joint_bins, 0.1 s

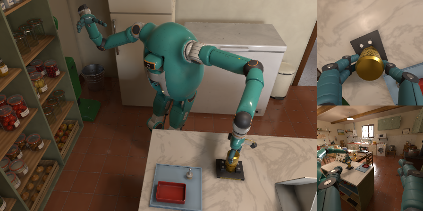R joints 42 56 32 118 -60 76 -104, 383 -230 514, 34 94 -7, 94 -34 1, 126, tips 0 -75 146, 12 74 147, -12 74 147. L joints -35 93 28 79 -79 74 -6, 255 693 107, 0 0 -100, 97 26 0, 47, tips 0 33 145, 12 -32 146, -12 -32 147. Torso joints 468. Base. Camera 1023 1030 1047, -52 -58 -63, -74 68 -2

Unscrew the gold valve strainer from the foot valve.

128 128 128 128 128 128 128 255 128 128 128 128 128 128 128 128 128 127 130 127 127 130 127 170 65 128 128 128 128 128 128 128 128 128 128 128 128 128
